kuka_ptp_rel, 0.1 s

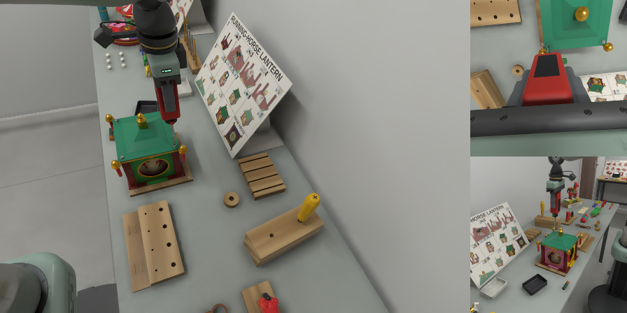R joints 31 13 -35 94 8 75 23, 273 -405 300, 1 0 -100, 100 0 1, 42. Torso joints 442. Base. Camera -187 -355 684, 55 -27 -79, -35 -93 8

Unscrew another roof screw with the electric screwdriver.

PTP_REL {A1 0.01, A2 0.01, A3 0.00, A4 -0.08, A5 0.00, A6 0.08, A7 0.00}
GRIP(31.9)
